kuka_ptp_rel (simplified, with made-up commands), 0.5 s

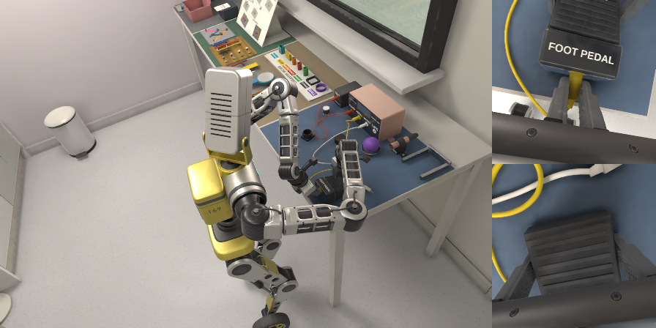R joints 81 15 -85 85 -94 94 62, 441 -24 18, -10 -1 -99, 12 -99 0, 91. L joints 124 -8 -115 121 -97 68 136, 322 -38 58, 48 6 -87, 12 -99 0, 14. Torso joints 423. Base. Camera 15 -810 1153, 6 68 -73, 95 -27 -18

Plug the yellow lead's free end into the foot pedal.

R: PTP_REL {A1 0.02, A2 -0.08, A3 -0.03, A4 -0.02, A5 -0.12, A6 -0.07, A7 -0.06}
R: GRIP(109.6)
L: PTP_REL {A1 0.08, A2 -0.34, A3 -0.05, A4 -0.06, A5 0.05, A6 0.25, A7 0.33}
L: GRIP(27.5)
